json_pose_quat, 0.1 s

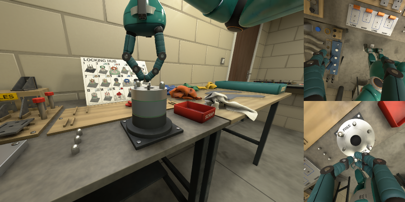R 379 -211 1017, 0 0 -100, -68 -74 0, 1, tips 0 -10 145, 12 8 147, -12 8 147. L 339 403 1263, 0 0 -100, 0 -100 0, 126, tips 0 75 145, 12 -74 147, -12 -74 147. Base. Head -40 15. Camera 175 -60 1019, 74 -62 -26, -64 -77 0
{"right": {"position": [0.379, -0.211, 1.017], "rotation": [0.001, -0.932, 0.363, -0.001], "gripper": 0.001, "thumb": [0.000, -0.010, 0.145], "index": [0.012, 0.008, 0.147], "middle": [-0.012, 0.008, 0.147]}, "left": {"position": [0.339, 0.403, 1.263], "rotation": [0.000, -1.000, 0.000, -0.002], "gripper": 0.126, "thumb": [0.000, 0.075, 0.145], "index": [0.012, -0.074, 0.147], "middle": [-0.012, -0.074, 0.147]}, "base": [0.000, 0.000, 0.000], "head": [-0.698, 0.262]}

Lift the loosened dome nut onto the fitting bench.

{"right": {"position": [0.398, -0.200, 1.027], "rotation": [0.001, -0.881, 0.474, -0.001], "gripper": 0.000, "thumb": [0.000, -0.004, 0.143], "index": [0.012, 0.002, 0.145], "middle": [-0.012, 0.004, 0.146]}}
